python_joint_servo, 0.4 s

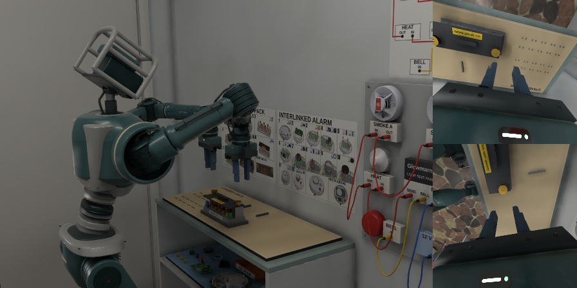R joints 122 26 -122 101 -63 70 147, 448 -108 193, 0 0 -100, 100 9 0, 34. L joints 100 34 -94 101 -82 90 -115, 451 122 191, 0 0 -100, 3 100 0, 34. Torso joints 396. Base. Camera -473 -1561 646, 48 85 -19, 87 -50 -3
right.servo_j([2.133, 0.452, -2.138, 1.756, -1.102, 1.225, 2.560])
right.gripper.move(0.034)
left.servo_j([1.747, 0.601, -1.646, 1.767, -1.424, 1.571, -2.014])
left.gripper.move(0.034)
torso.move(0.396)
base.move(0.000, 0.000, 0.000)

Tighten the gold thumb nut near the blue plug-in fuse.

right.servo_j([2.191, 0.569, -2.150, 1.790, -1.099, 1.292, 2.484])
left.servo_j([1.797, 0.715, -1.635, 1.791, -1.387, 1.620, -2.100])
